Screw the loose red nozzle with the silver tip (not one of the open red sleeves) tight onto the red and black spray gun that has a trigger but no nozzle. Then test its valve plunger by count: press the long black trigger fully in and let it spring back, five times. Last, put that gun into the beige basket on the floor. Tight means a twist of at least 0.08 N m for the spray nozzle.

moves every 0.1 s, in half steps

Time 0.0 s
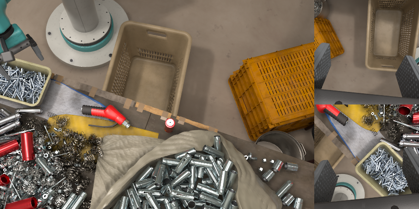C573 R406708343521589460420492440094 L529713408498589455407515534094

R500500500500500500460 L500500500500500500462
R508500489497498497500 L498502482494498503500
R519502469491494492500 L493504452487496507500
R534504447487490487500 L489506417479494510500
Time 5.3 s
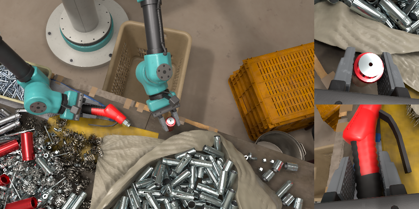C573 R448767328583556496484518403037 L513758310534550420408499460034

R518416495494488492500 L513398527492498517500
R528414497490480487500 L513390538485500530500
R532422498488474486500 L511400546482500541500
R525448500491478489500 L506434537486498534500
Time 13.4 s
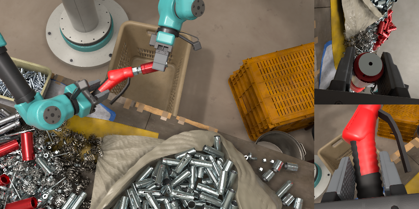C573 R458735336571545555564494423037 L502730349473542413490409459034

hold
hold
L496498501483508497500
L494496500465512494500
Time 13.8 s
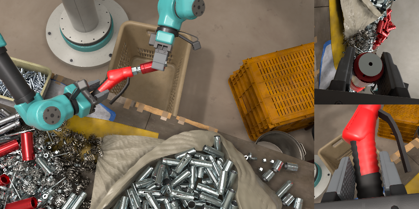C573 R458735336570545555564494424037 L501730349472538412488408464034

L496496501456512494500
L494494500455512492500
L496494501452514492500
L496494501452514490500
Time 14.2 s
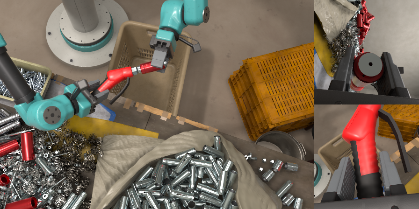C573 R458735336570545555564494424037 L501729349467508406482402498034

L496494501453512491500
L494494503453512491500
L494494503453512491500
L494494503453512491500
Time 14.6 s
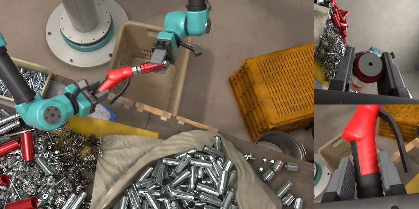C573 R458735336570545555564493424037 L501727349460478411476409533034

L494494506453512491500
L494496506453512491500
L499498504467508494500
L503498503
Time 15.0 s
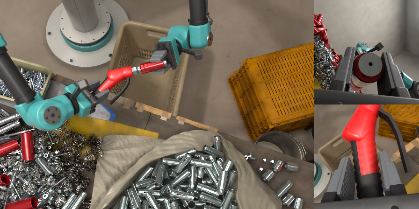C573 R458736336570545556565493424037 L501726350454454424475425561034

L504496501
hold
L503500503500502500500
hold
L500500500500500500500
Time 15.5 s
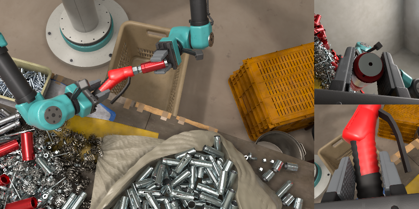C573 R459736336570545556564493424037 L501726350453454425474425561034

hold
hold
hold
L500500500
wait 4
L500500500500500500517
hold
